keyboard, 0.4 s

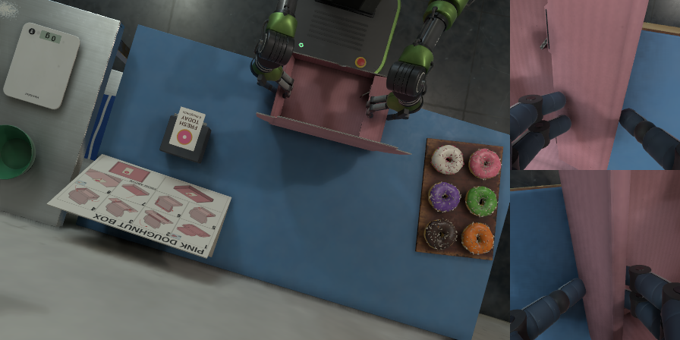R 76 1354 289, 36 87 -35, 87 -45 -22, 18, tips 0 -16 143, 12 19 146, -12 19 146. L 374 1313 210, -28 95 -15, 94 24 -25, 45, tips 0 31 146, 12 -34 146, -12 -29 146. Base. Camera 1377, 0 100 3, 100 0 0

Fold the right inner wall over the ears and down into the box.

R> d2 f4 i3 j13 x16 thumb 0 3 -2 index 0 -2 0 middle 0 -1 -1 L> x3
